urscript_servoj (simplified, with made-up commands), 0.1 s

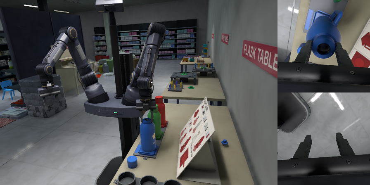R joints -38 20 -45 111 -7 53 -56, 404 -247 307, 0 0 -100, 82 -57 0, 53. L joints 27 11 6 134 -38 34 -154, 286 310 213, -1 0 -100, -27 96 0, 49. Torso joints 585. Base. Camera 1211 600 690, -90 -32 -30, -32 95 -6
right: servoj([-0.6586, 0.3519, -0.7885, 1.9309, -0.1251, 0.9225, -0.9834])
right: rq_move(132)
left: servoj([0.4669, 0.1941, 0.1063, 2.3410, -0.6624, 0.5902, -2.6792])
left: rq_move(141)
set_torso([0.585])
set_base([0.000, 0.000, 0.0000])

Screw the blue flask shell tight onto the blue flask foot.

left: servoj([0.4708, 0.1914, 0.1063, 2.3422, -0.6590, 0.5863, -2.6859])
left: rq_move(154)
